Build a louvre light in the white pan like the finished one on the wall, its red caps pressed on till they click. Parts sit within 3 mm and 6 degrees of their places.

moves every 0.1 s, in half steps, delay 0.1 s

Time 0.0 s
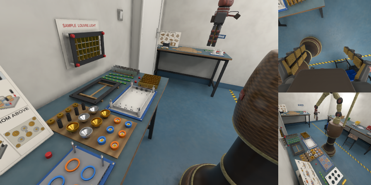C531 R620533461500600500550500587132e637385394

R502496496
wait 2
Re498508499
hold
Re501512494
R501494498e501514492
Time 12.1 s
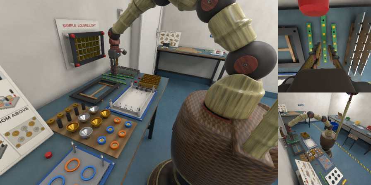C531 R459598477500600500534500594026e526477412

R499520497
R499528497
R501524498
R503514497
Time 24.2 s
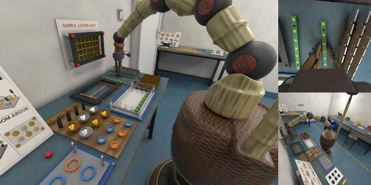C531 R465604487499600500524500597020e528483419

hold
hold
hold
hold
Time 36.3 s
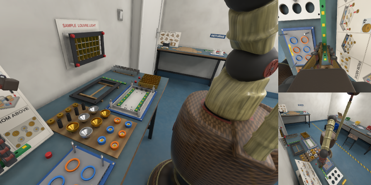C531 R428582292499600500407499537015e517458322

R561496596
R560496598
R562496599
R561496596
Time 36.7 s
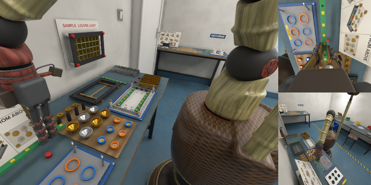C531 R440582313499600500407499537015e526449333

R561496596501498498500
R561496596
R561496596
R561496596
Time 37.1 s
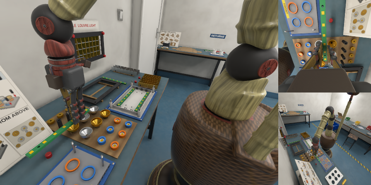C531 R453582334499600499407499536015e534443343

R561496596
R558496597
R560496598
R560496598
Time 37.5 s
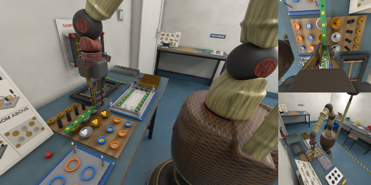C531 R466582355499600499407499536015e543439351

R561496596
R560496598
R560496598
R558496597
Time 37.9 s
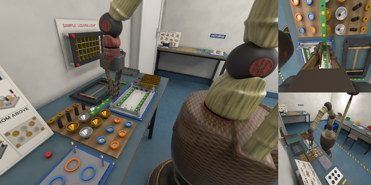C531 R478582376499600499407499536015e550437359

R560498598503498499500
R560496598
R560500598
R557508595
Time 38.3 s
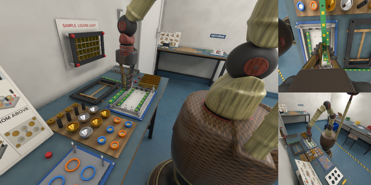C531 R491582397499600499406499535015e556436366

R551524588
R536552562
R520576535
R508568512
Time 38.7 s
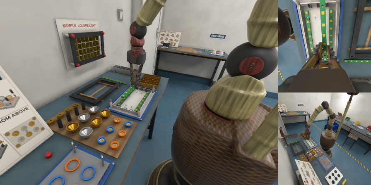C531 R500590413499600500407500536015e553441376

R501544503
R501518498
R500502500499500502500
R502496501
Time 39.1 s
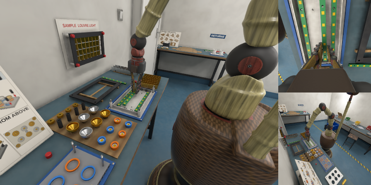C531 R500599413500600501406499535015e550444378

R502498501
hold
R500506500502500501500
R500514500
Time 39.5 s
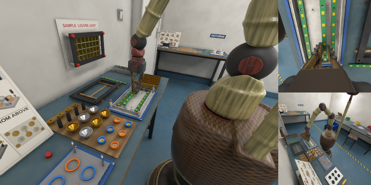C531 R500599414499600500406499535015e549444378

R503514499
R503510499
R503508499
R502506501
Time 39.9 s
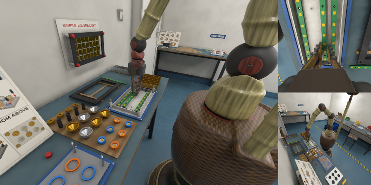C531 R500603413499600501406499535015e547446380

R502502501
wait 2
R503498499500500500510
R503498499500500500506
hold
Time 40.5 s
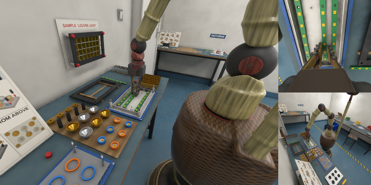C531 R500604414499600501406499535015e547446380

hold
hold
hold
R502490501
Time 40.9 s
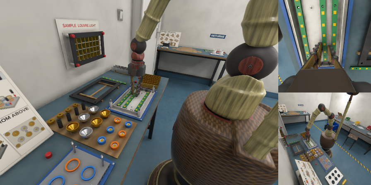C531 R500604413499600501406499535021e547446380

R502476501
R502452501
R502428501500502500500
R494420508500508500505
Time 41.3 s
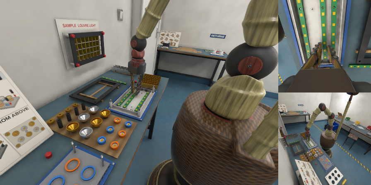C531 R500597414499600501407499535021e552441376

R482424521500520500500
R473446532498530499500
R468476538498536499500
R467496540500538500500
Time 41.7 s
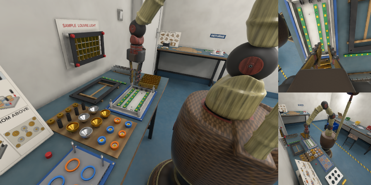C531 R496583418499600501414499551026e554439376

R468498538500538500500
R468496538500538500500
R470496539501538503500
R470498539501538503500
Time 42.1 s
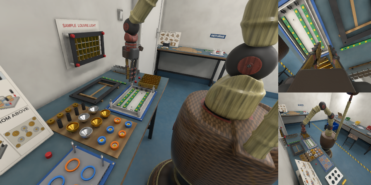C531 R488583427500600500432499573026e549442381

R468498538500538500500
R468498538500538500500
R468496538502538501500
R468496538501538503500
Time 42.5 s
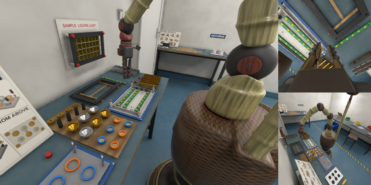C531 R481584436500600500455499589026e543446386

R468498538499538502500
R468498538500538500500
R468496538500536500500
R469496537502536501500
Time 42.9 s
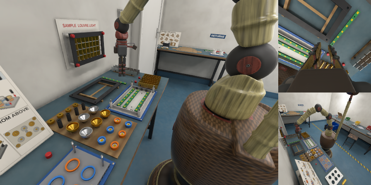C531 R474584444500600500483500598026e538451392

R469496537502538501500
R469498537501538503500
R468498538499538502500
R467498540500538500500
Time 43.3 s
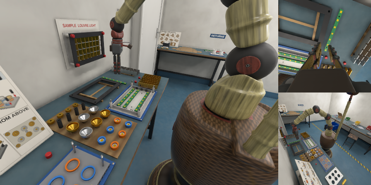C531 R466584452499600500511500599026e534457397

R468502538502538501500
R472522534502532501500
R481552524502524501500
R489564515500516500500
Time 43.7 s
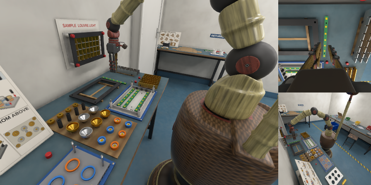C531 R460587460500600500536500593026e528465402

R496550505
R500526500501502503500
R504508495
R503498497
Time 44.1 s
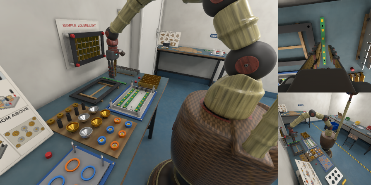C531 R458597462499600500541500591026e526470404

hold
hold
hold
R501496498
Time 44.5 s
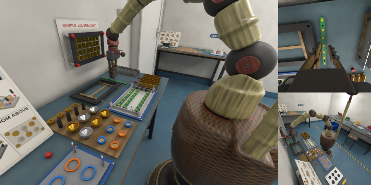C531 R459597462499600500541500591026e526470404

R502494496
hold
R501496498
hold
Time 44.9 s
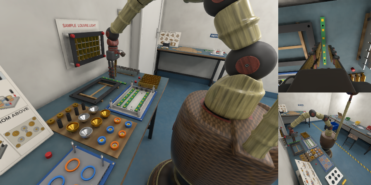C531 R458597461499600501541500591026e526470404

hold
R501504498
R503510497
R503520497500498500500
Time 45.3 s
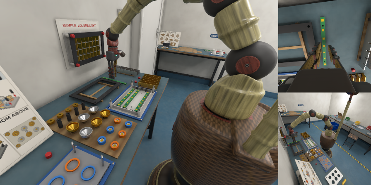C531 R458599461499600500541500591026e526470404

R501524498
R501522498
R501514498
R503506499
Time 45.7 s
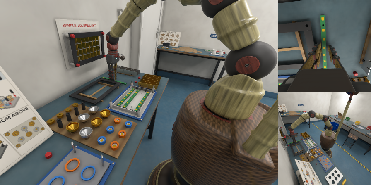C531 R458604461499600500540500592026e524473405

hold
hold
R503496499500500500474
hold
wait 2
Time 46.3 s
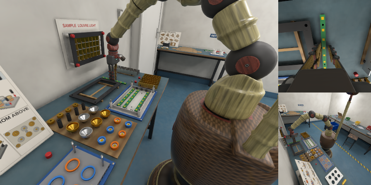C531 R459604461499600500540500592026e524473406

R501496498
hold
hold
hold
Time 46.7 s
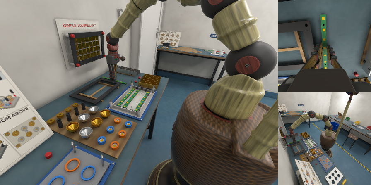C531 R458604461499600500540500592015e524473406

hold
hold
R501494498
R501482498
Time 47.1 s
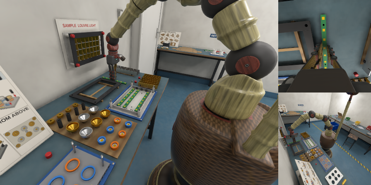C531 R458604461499600500540500592015e524473405

R503466499
R502444501
R503426497500502500500
R510410487500510500500
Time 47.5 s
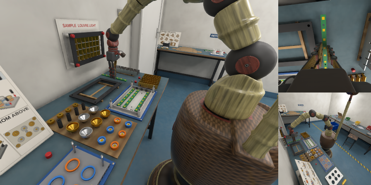C531 R459593461499600501541500591015e527467403

R521414472498518499500
R531442459498528499500
R538476449498534499500
R539496445501538498500
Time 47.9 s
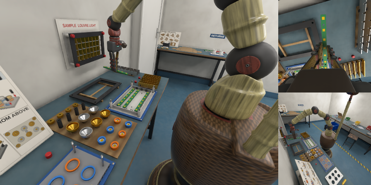C531 R465582453499600500557500582015e534456396

R538496447501538498500
R541496446498538499500
R541496446497536501500
R542498444500536500500
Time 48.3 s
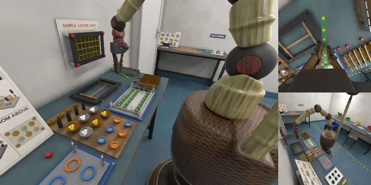C531 R473582442499600501578501562015e540449389

R541496446500538500500
R541496446498538499500
R540496448498536499500
R541498446498536499500
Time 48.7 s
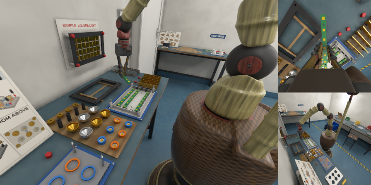C531 R481582430499600501592501538015e546444382

R541498446500538500500
R540496448500538500500
R541496446498538499500
R539496445498536499500
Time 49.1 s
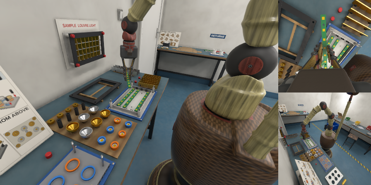C531 R490582418499600501599501511015e552439375

R540496448498536499500
R540496448500538500500
R541500446500538500500
R540512448500536500500
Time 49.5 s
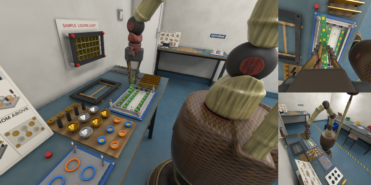C531 R498582407499600502598501482015e559435368

R539528451498534499500
R525554467498524499500
R513574484497512501500
R507566494
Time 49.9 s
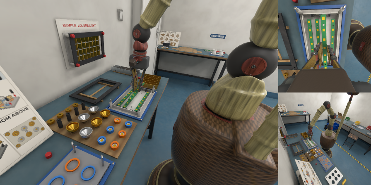C531 R504593399500600501594500465015e555439369

R504540500
R504514502502500501500
hold
hold
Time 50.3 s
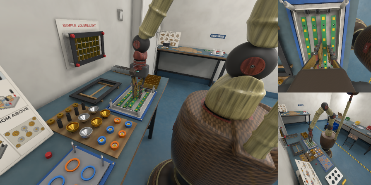C531 R504599399500600501594501465015e552441370

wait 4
R502498501
hold
hold
hold
R504504502
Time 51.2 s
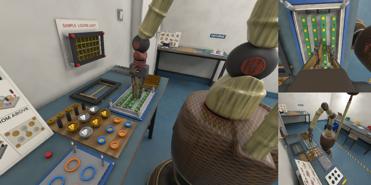C531 R504599399500600501594500465015e552441371

R504512500499500502500
R503512499
R502508501
R502508501
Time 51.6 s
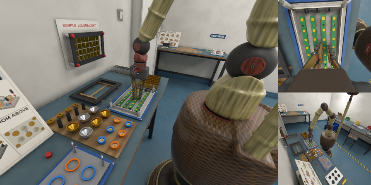C531 R504602399499600501594501465015e550443372

R502508501
hold
hold
R503498499500500500510
R503498499500500500506
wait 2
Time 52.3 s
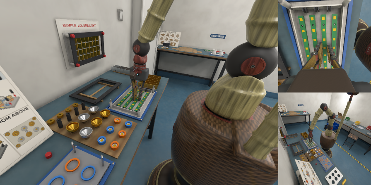C531 R504603399499600501594501465015e550444372

hold
hold
R502494501
R502482501
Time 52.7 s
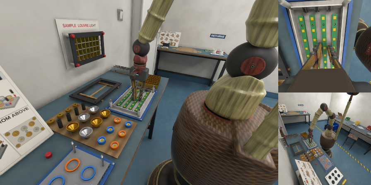C531 R504603399499600501594501465021e550444372

R502464501
R501440503
R500422509500498500493
R494422534498486499500
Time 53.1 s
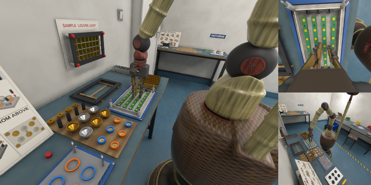C531 R504594399499600501594501465021e557438368

R486434562498474499500
R479462584500468500500
R478486595501464498500
R478500595501462498500
